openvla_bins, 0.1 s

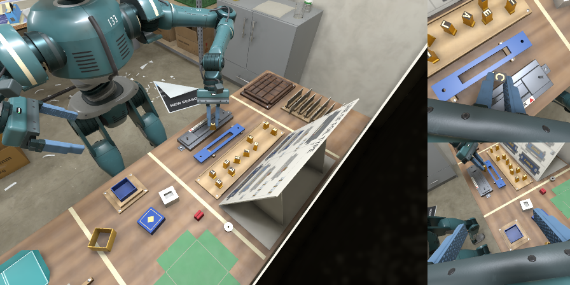R -327 -26 539, 65 18 74, 46 68 -57, 110. L -3 -73 850, -1 94 33, -100 -1 0, 17. Base. Camera 1534, 0 -65 -76

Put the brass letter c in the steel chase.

128 128 128 128 128 128 255 117 126 130 128 150 154 0 128 128 128
